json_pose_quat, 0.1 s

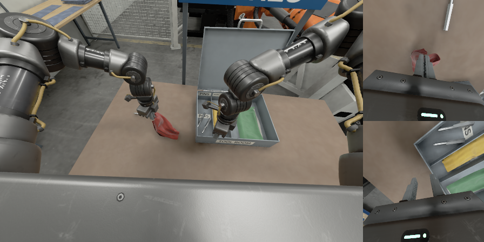R 376 -149 992, 0 1 -100, 93 -38 0, 33. L 480 170 947, 0 0 -100, 94 -34 0, 3. Base. Head 2 58. Camera 119 2 1493, 53 2 -85, 4 -100 0
{"right": {"position": [0.376, -0.149, 0.992], "rotation": [0.003, -0.830, -0.558, -0.003], "gripper": 0.033}, "left": {"position": [0.480, 0.170, 0.947], "rotation": [0.000, 0.818, 0.575, 0.001], "gripper": 0.003}, "base": [0.000, 0.000, 0.000], "head": [0.036, 1.013]}

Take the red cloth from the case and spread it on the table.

{"right": {"position": [0.376, -0.148, 0.992]}, "left": {"position": [0.483, 0.163, 0.984], "rotation": [-0.002, 0.808, 0.589, -0.003], "gripper": 0.004}, "head": [0.038, 1.013]}
